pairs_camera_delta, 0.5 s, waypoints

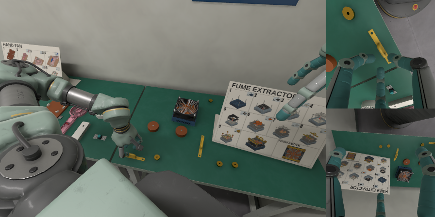R 307 -11 304, 0 69 72, -79 -45 43, 142, tips 0 -82 147, 71 41 147, -71 41 147. L -144 169 628, 1 69 72, -23 70 -67, 28, tips 0 25 146, 18 -11 145, -18 -10 146. Base. Head 38 46. Camera 645, 0 -69 -72

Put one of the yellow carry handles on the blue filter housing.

R: position x=+1 y=+0 z=+1 rotation rx=+0.1 ry=+0.0 rz=+0.0 | L: position x=+0 y=+12 z=+11 rotation rx=+0.0 ry=+0.3 rz=+0.3 grip=+3 thumb thumb_x=+0 thumb_y=-1 thumb_z=+1 index index_x=+2 index_y=-1 index_z=+1 middle middle_x=-2 middle_y=-1 middle_z=+1 | base forward=+0 left=+0 turn_left=+0.0
